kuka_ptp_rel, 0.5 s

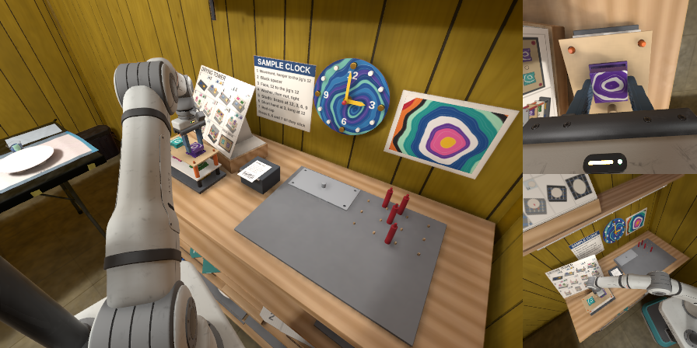R joints -61 53 61 0 69 -42, 389 601 158, -2 -5 -100, -97 -23 3, 48. Torso joints 557. Camera 114 -206 660, 46 63 -63, 79 -61 -4

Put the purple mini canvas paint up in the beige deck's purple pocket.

PTP_REL {A1 -0.01, A2 0.42, A3 0.31, A4 0.00, A5 -0.73, A6 0.02}
GRIP(42.6)
